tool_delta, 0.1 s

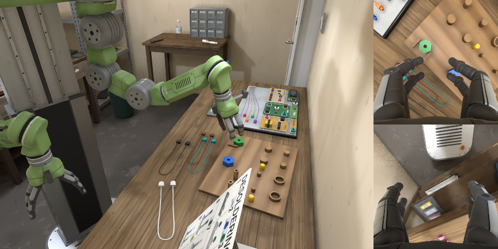R -414 586 555, 0 100 0, 78 0 63, 126, tips 18 -74 147, 18 74 147, -18 74 147, -18 -74 147. L 155 513 811, 27 96 10, 31 1 -95, 50, tips 18 33 147, 18 -33 147, -18 -33 147, -18 33 147. Base. Camera 1427, -1 51 86, 100 3 0

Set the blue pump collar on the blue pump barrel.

R500500500 L478544517497497504501t500500500i500500500m500500500r500500500 B500500500
